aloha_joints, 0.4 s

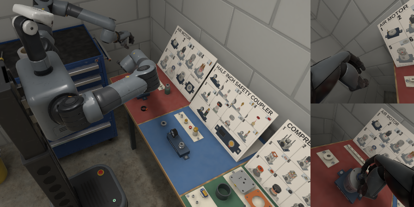R joints 94 20 -95 79 -117 56 -99, 528 151 909, -5 4 -100, 98 20 -4, 3, tips 17 32 106, 25 59 107, 6 43 74, -13 40 67. L joints 109 95 -123 113 -145 51 -83, 588 405 1015, 33 17 -93, -81 -45 -38, 26, tips 17 -26 123, 25 -68 124, 6 -68 124, -13 -41 67. Torso joints 673. Base. Camera 29 -845 1861, 36 60 -71, 86 -52 0
[1.906, 1.662, -2.145, 1.971, -2.523, 0.889, -1.452, 0.27, 0.017, -0.026, 0.123, 0.025, -0.068, 0.124, 0.006, -0.068, 0.124, -0.013, -0.041, 0.067, 1.646, 0.355, -1.651, 1.384, -2.035, 0.979, -1.727, 0.03, 0.017, 0.032, 0.106, 0.025, 0.059, 0.107, 0.006, 0.043, 0.074, -0.013, 0.040, 0.067, 0.673, 0.000, 0.000, 0.000]

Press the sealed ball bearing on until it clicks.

[1.905, 1.657, -2.145, 1.962, -2.517, 0.884, -1.456, 0.27, 0.017, -0.026, 0.123, 0.026, -0.068, 0.124, 0.006, -0.068, 0.124, -0.013, -0.041, 0.066, 1.631, 0.338, -1.662, 1.366, -2.041, 0.972, -1.728, 0.00, 0.018, 0.036, 0.105, 0.025, 0.055, 0.106, 0.006, 0.044, 0.070, -0.013, 0.040, 0.062, 0.672, 0.000, 0.000, 0.000]
